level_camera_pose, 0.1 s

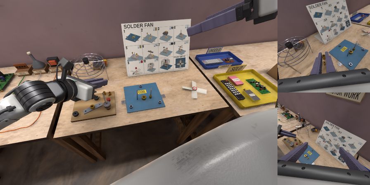R 208 142 411, -59 57 57, 70 0 72, 128. L -162 361 369, 34 56 76, 91 1 -41, 13. Base. Head -25 50. Camera 502, 0 76 64, 100 0 0
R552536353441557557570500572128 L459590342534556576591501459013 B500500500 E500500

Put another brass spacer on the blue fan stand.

L472590342538555574589500454009
